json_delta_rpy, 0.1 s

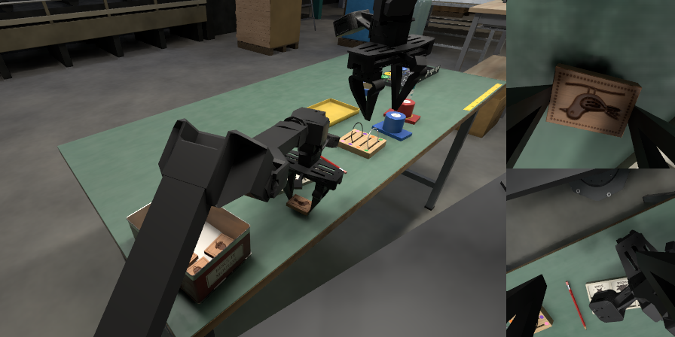R 280 -79 267, -2 -3 -100, 0 100 -3, 66. L 368 -2 26, 1 0 -100, 93 36 1, 54. Camera -10 339 474, 71 -40 -58, -51 -86 -2

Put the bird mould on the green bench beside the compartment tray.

{"left": {"position": {"x": 0.1, "y": -0.2, "z": -3.3}, "grip": 0.67}}
